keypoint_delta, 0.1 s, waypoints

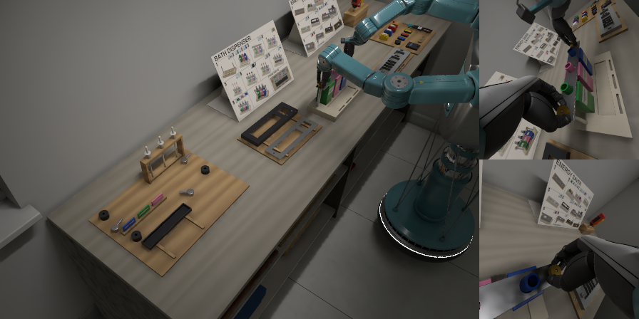R 501 986 1612, 0 100 0, 2 0 100, 19, tips 16 29 124, 24 63 125, 6 64 125. L 352 987 1411, 0 100 0, 1 0 -100, 18, tips 17 -30 124, 24 -63 125, 5 -64 125. Base. Camera 1139, 0 72 70, 100 -1 0

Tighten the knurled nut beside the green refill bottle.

R500500500519500497484500504t500497500i500504500m501504500 L499499501524500499477500497t500503500i500497500m500496500 B500500500
